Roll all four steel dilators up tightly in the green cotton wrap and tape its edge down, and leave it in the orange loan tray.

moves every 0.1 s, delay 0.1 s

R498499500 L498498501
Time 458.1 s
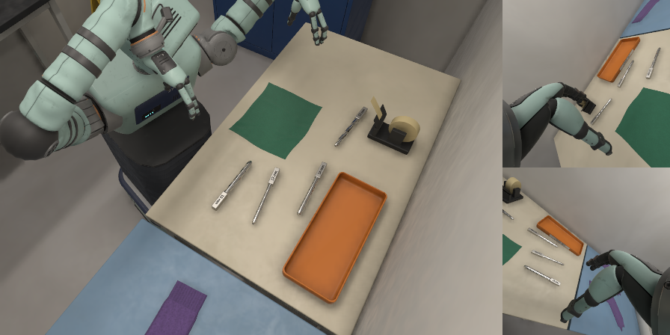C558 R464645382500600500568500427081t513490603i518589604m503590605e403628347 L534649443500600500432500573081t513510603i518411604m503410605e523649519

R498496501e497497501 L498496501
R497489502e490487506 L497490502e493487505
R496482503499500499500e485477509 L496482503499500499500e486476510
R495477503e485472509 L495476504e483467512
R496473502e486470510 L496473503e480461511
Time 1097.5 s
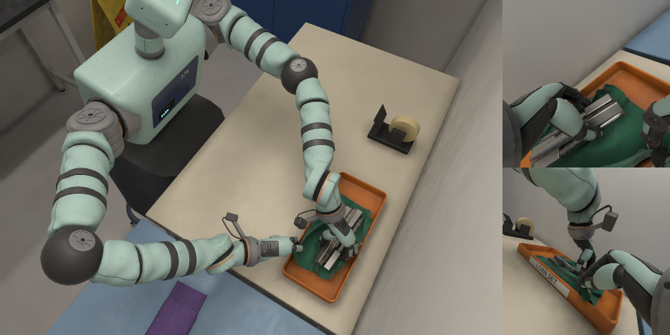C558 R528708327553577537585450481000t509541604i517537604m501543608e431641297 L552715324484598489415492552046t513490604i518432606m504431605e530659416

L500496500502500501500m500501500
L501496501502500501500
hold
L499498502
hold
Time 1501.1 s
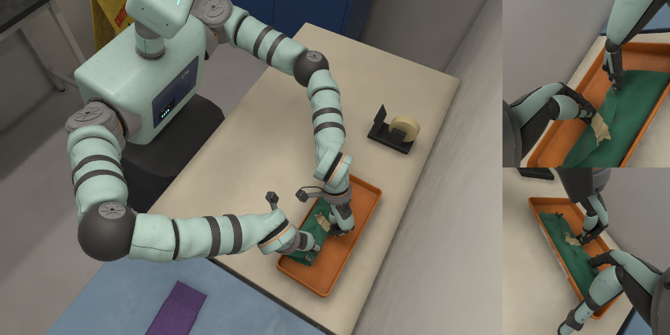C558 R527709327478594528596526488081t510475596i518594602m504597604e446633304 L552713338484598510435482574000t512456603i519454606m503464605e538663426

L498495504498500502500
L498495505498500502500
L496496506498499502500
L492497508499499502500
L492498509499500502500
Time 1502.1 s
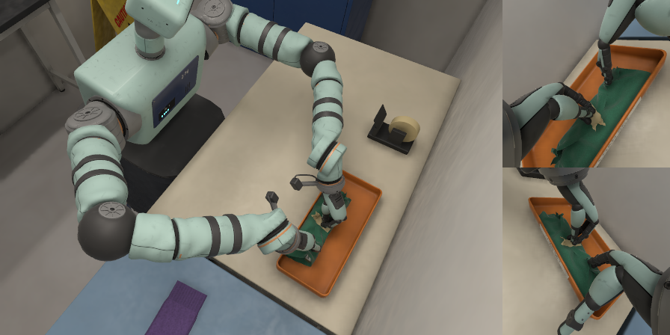C558 R527709327478594528596526488081t510475596i518594602m504597604e446633304 L548713342478598504435483574000t512456603i519454606m503464605e543662433

hold
hold
R501498500 L501500500i498510495
R502498499 L503500499t504486493
R502499499 L503500499
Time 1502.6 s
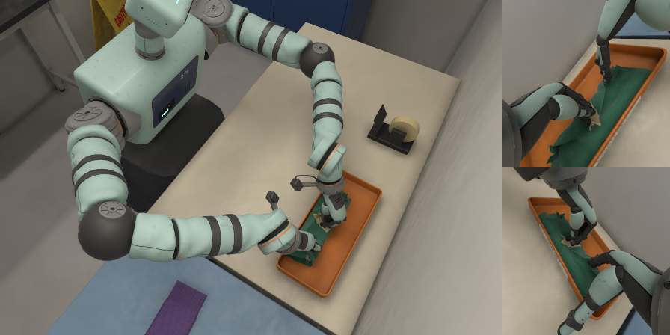C558 R527708327478594528596526488081t510475596i518594602m504597604e446633304 L548713342478597504435482574000t511453602i518457604m503465604e543663433

R502499499 L503500499
R503499499 L504500499
R503499500 L504500498
R503498500 L503500498
R503498499 L502500499
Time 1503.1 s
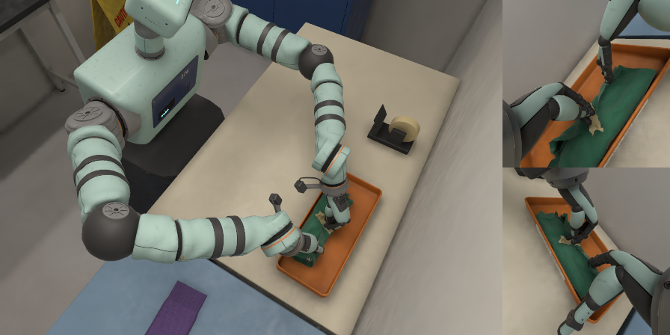C558 R529709326478594528596526488081t510475596i518594602m504597604e448634304 L550714341478597504435482574000t511452602i517457604m504467602e542663432

R502498499 L502499499
R502498500 L502499499
R502498499 L503499499
R502499499 L503499499
R501499500
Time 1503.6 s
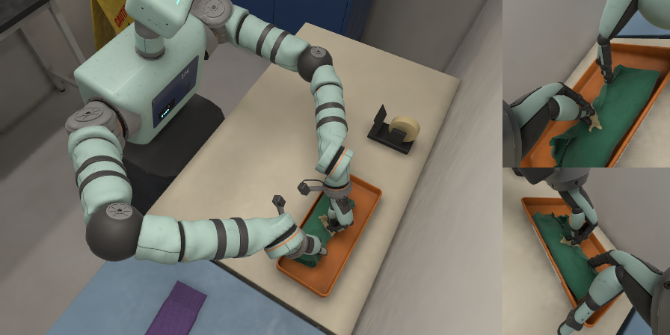C558 R530709325478594528596526488081t510475596i518594602m504597604e449635304 L552714340478597504435482574000t511452602i517457604m504467602e541664431

hold
hold
R499493502 L500492501t504489495i500509497m500501500
R498489504 L500486501501499500500t503504501i500497501m499490504
R496490507500499500500 L499483502502499500500t501535506i501473504m498466507
R495493509501497500500 L499484502502499499500t500550504i501462502m498447504
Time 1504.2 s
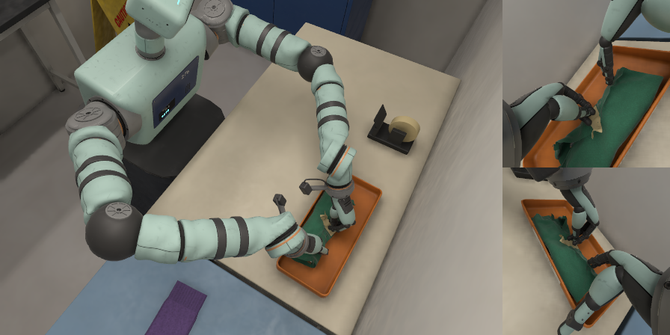C558 R530706326478594528596526489081t510475596i518594602m504597604e448634305 L552710340478597505434481573000t511452601i518455605m504466602e541661430

R495495511503496500500 L499486502502499499500t499556502i502463499m499447503
R494498511503495500500 L498490502503498500500t501537496i499475496m502472498
R494499511503495500500 L498492503504498500500m502487497
R494499511503495500500 L498494503503499499500
R494498512503495500500 L498495503503499500500
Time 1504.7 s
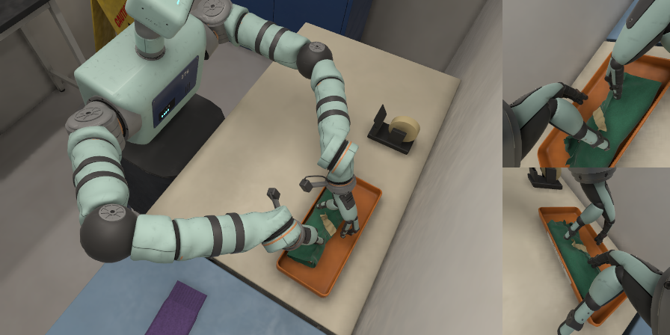C558 R528705330476592530597526497081t510475596i518594602m504597604e447635304 L552705340478597509432478570081t513507604i518414605m503414606e540658428

R495499511503495500500 L498495503503498500500
R496502509503496500500 L498496502503498499500
R497504507502497500500 L498496502
R498505505 L498496503502499500500
R499506503 L499496503503499500500
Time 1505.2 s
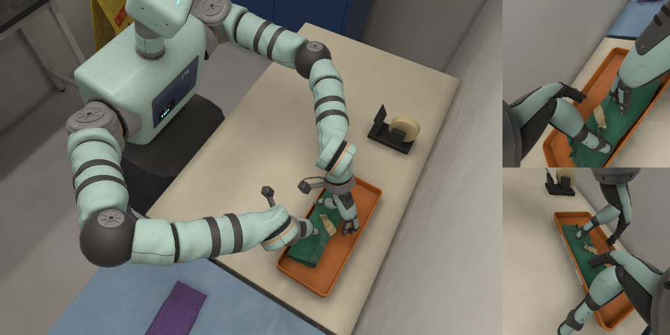C558 R525706335474591532596526506081t510475596i518594602m504597604e446637303 L551704341479597513430475567081t513510603i518412605m504410605e538656426

R499506501 L498496503503499500500
R499504501 L498497503502499500500
R499502501
Re505500502 L499498502
hold
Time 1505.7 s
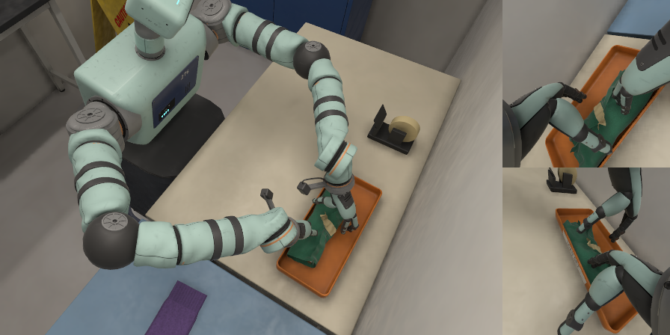C558 R525710335474591533596526506081t510475596i518594602m504597604e447638303 L550703342478596517429472565081t513510603i518412605m504410605e537655425

R500498502
hold
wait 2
L500499502
L500504502
L499509502
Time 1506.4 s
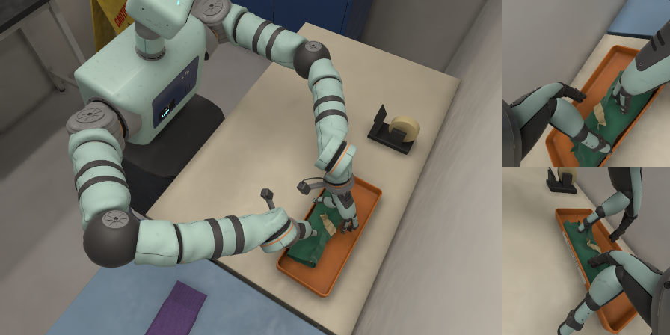C558 R525710335474591532596526506081t510475596i518594602m504597604e447638303 L551703342478596517429472565081t513510603i518412605m504410605e537655425

L498511501
L499510501
L499510502
L498511502
L497509503
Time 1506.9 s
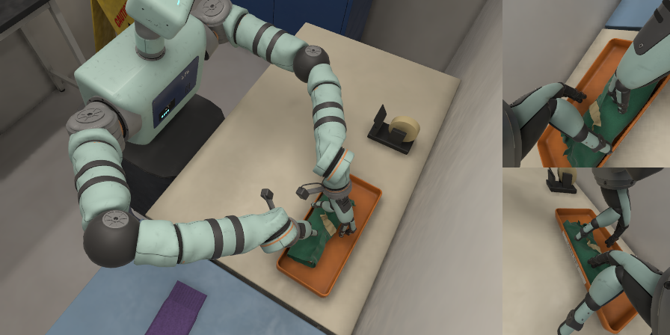C558 R525710335474591532596526506081t510475596i518594602m504597604e447638303 L550710342478596517429472565081t513510603i518412605m504410605e538659425

L495505504
L494502506
L494500506
L494498506
L494498506
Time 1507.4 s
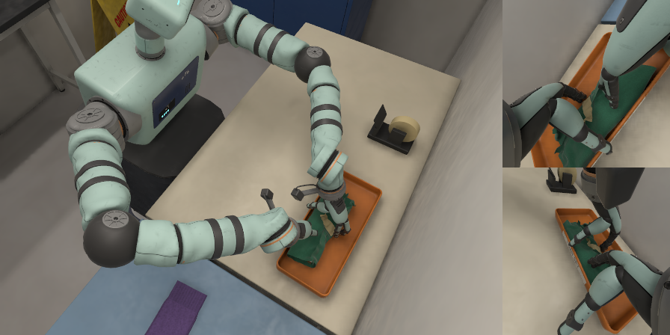C558 R525710335474591532596526506081t510475596i518594602m504597604e447638303 L548712343478596517429472565081t513510603i518412605m504410605e539660427

L494497505
L494496504
L495495504
L496495504
L497495503
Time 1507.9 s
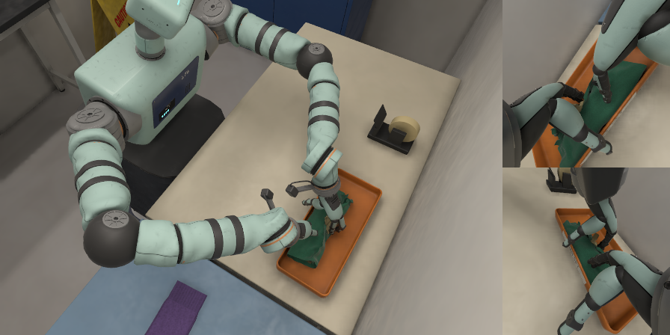C558 R525710335473591533596526506081t510475596i518594602m504597604e447638303 L545712345478596517429472565081t513510603i518412605m504410605e540659428

L496495503
L496495504
L496496504
L496497504
L496497504
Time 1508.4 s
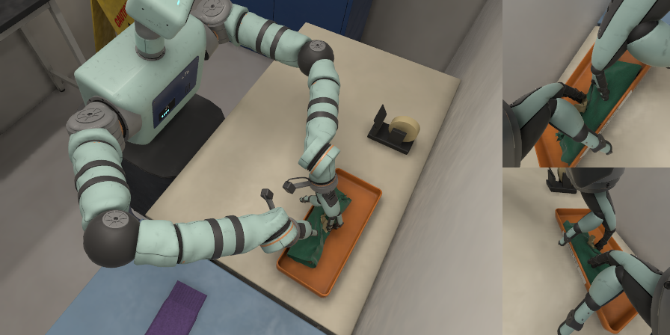C558 R525710335473591533596526506081t510475596i518594602m504597604e447638303 L543710346478596517429472565081t513510603i518412605m504410605e541658429

hold
hold
hold
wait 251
R500499501
R501499500 L499499502
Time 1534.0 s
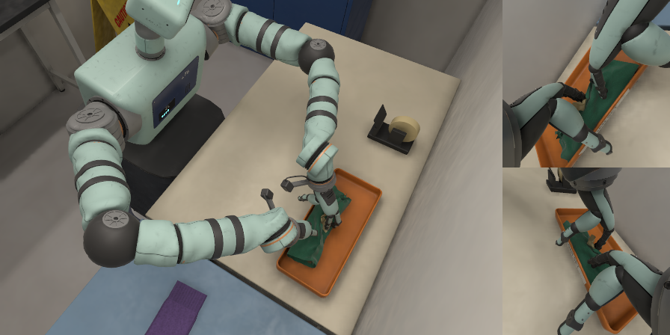C558 R525710335473591533596526506081t510475596i518594602m504597604e447638303 L542710347478596517429472565081t513510603i518412605m504410605e541657430

R501498500 L498499503
R501498500 L496499504
L496498505
L496498505
L495499505m500501500
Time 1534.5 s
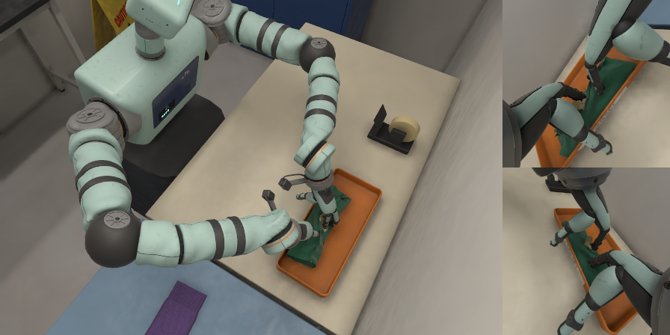C558 R526710335473591533596526506081t510475596i518594602m504596604e447638303 L541710348478596517429472565081t513510603i518412605m503409605e542657431

L496499505
L496499505501500500500
L496499505m500503500
L495499505m500504501
L495499505i500498499
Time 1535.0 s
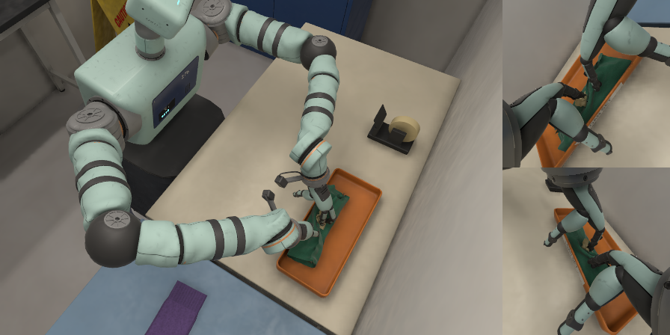C558 R526710335473591533596526506081t510475596i518594602m504595605e447638303 L539710350478596517429472565081t513510603i518412605m503408604e542656432

L496499505m500505501
L496500505m500506501
L496500504i500498499m501507501
L496500504m501509502
L497500504m501510502
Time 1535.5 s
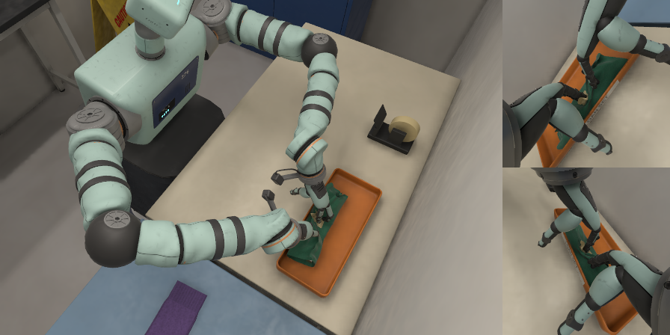C558 R526710335473591533596526507081t510475596i518594602m505594605e447638303 L537710351479596517429473565081t513510603i518414605m503406604e543656433

Rm498503499
Lm500507502
Rm499502499 Li500496498
Rm498503499
Rm497505499 Li500495498m501503500
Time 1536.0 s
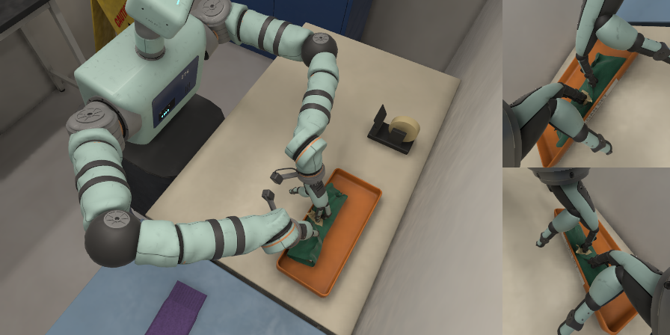C558 R526710335474591532596526507081t510475596i518594602m504595604e447638303 L537710352479596517429472565081t513510603i518413605m503414606e543656434

Lm501501500
Rm497506499 Lm501500500
Rm497506498 Li499496498m501500500
Rm497506498 Lm501500500
Rm497506497 Lm501499500
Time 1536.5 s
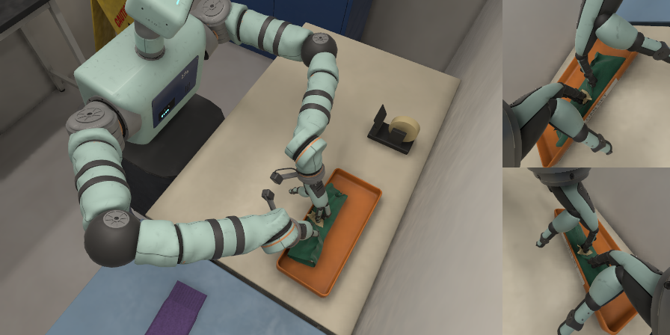C558 R526709335474591532596526507081t510475596i518594602m503597605e447638303 L537710352478596518429472565081t513510603i518411604m503413606e543656434

Rm498505497
Lm502499500
Rm500503499
Rm501501500
Rm501500501
Rm501498502
Lm501500499
hold
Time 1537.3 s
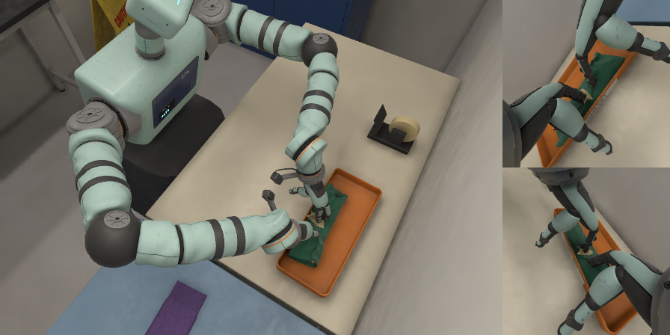C558 R526710335474591532596526506081t510475596i518594602m504597604e447638303 L537710352478596518429472565081t513510603i518411604m504411606e543656434

Rm499500499
Rm499500499 Lm501499500
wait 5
Li499498498
Li499498498
hold
Li499498498
Li499498498m500500501
Li499497498
hold
Li500497498
Li500496498
hold
Li501496497
Li501496497m501501499
Li501496497
Li500498499
Li500498499m500501500
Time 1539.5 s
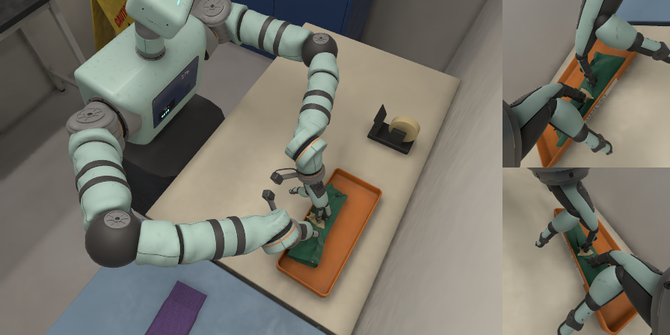C558 R526710335473591532596526506081t510475596i518594602m503596604e447638303 L537710352478596518429472565081t513510603i518410604m504410605e543656434

hold
Li500498499
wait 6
Lm499500501
Li501497498
Li501497498
Li501496497
hold
Li500495497
hold
Li500497498
Li500499500m501500500
Li500501500
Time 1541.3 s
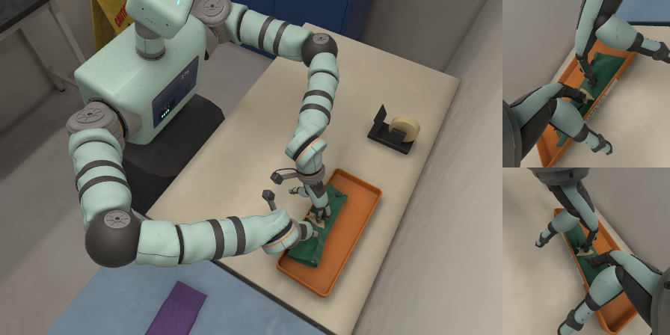C558 R526710335473591532596526506081t510475596i518594602m503596604e447638303 L537710352478596518429472565081t513510603i518410604m503410606e543656434

hold
Lm500500499
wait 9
Li500501500
Li500502500
Li500502501
Li500500501
Li500499500
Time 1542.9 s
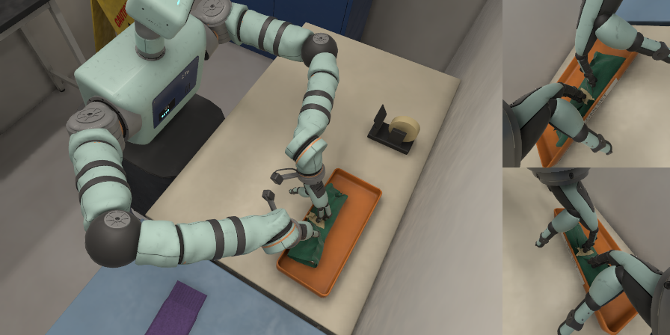C558 R526710335473591532596526506081t510475596i518594602m503596604e447638303 L537710352478596518429472565081t513510603i518412604m503410605e543656434

Li500499500m500500501
hold
hold
Li500499500m500501500
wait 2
L499500501
R500499501 L500500501
R501499500 L501499500
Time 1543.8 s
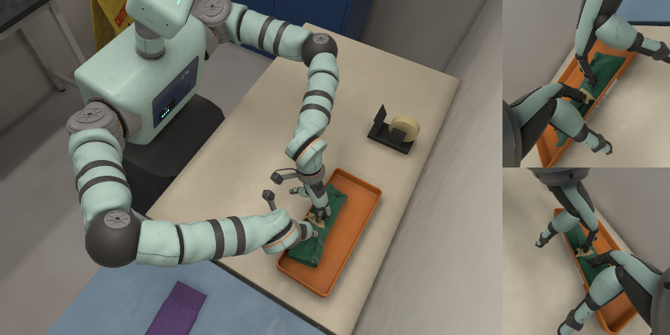C558 R526710335473591532596526506081t510475596i518594602m503596604e447638303 L537710352478596518429472565081t513510603i518411604m503410605e543656433

R503499499 L502499499
R504499499 L503500499
R503499499 L504500499
R503500498m499503499 L504500499i500498499
R504500498m499503500 L504500499
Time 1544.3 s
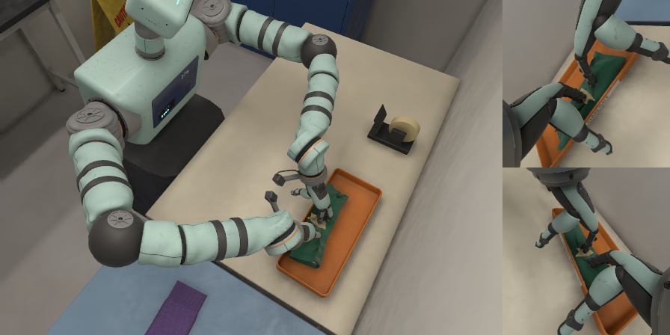C558 R527710334473591532596526507081t510475596i518594602m504596604e449639303 L538710351478596518429472565081t513510603i518412605m503411605e543656433

R503500498m499504499 L504500498i500497499
R503499498 L503500498m500498500
R504499499m498503499 L503500499i500496498
R504499499m498502500 L503500499
R503498499m498500500 L503500499i500497499m501497500
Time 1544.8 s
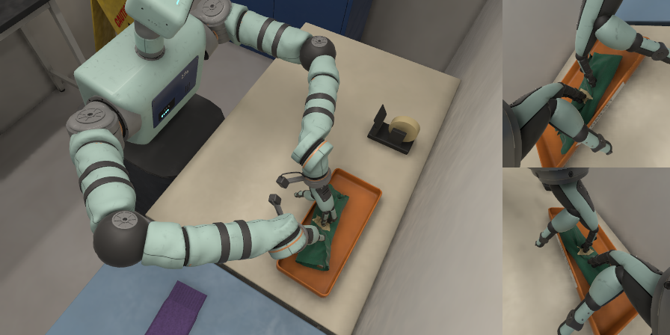C558 R529710333473591532596526507081t510475596i518594602m503598604e450640304 L541710350479596518429472565081t513510603i518411604m503412605e542657432

Rm499498500
Rm500497500
Rm501496500 L500500501
Rm501498500 Lm500497499
Rm501500500 Lm500496499
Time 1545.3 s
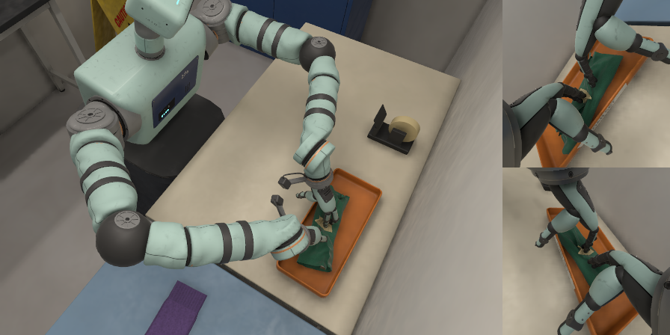C558 R530710332473591532596526506081t510475596i518594602m503596604e451641304 L541710349479596517429472565081t513510603i518410604m504411606e542657431

Rm500502500 Li499498499
hold
hold
hold
Li499499500
hold
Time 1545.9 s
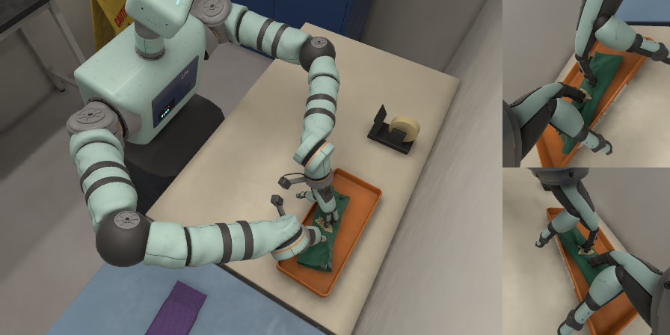C558 R530710332473591532596526506081t510475596i518594602m503597604e451641304 L541710349479596517429472565081t513510603i518409604m503410605e542657431

R500499501 Li499500500
hold
Li499500500
hold
Li499500500
hold
hold
Li499501500
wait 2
Lm501496500
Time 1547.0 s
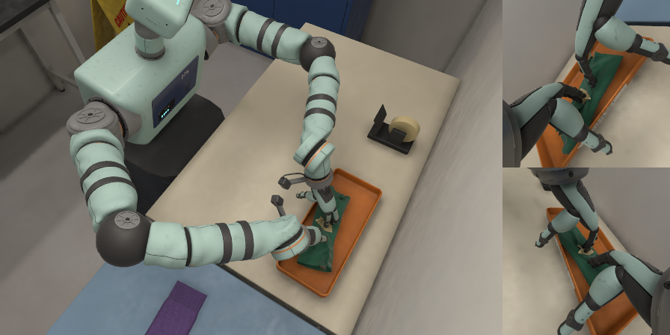C558 R530710332474591532596526506081t510475596i518594602m503597604e451641304 L541710349479596517429472565081t513510603i518410604m503411605e542657431

Li499502501
hold
hold
Li500502500
hold
L499499502
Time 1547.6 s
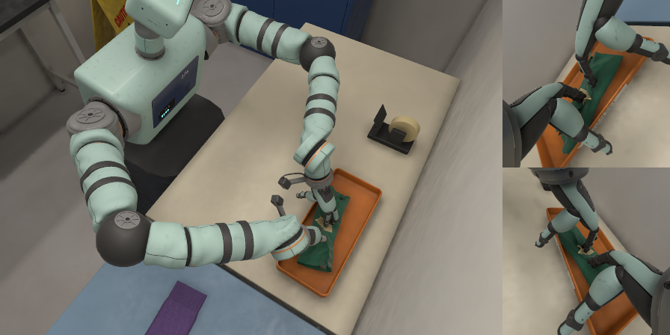C558 R530710332474591532596526506081t510475596i518594602m503597604e451641304 L542710349479596517429473565081t513510603i518411604m503411605e542657431

L497499502
L496499502i500499500
L495498503
L494498503m500499500
L495498503
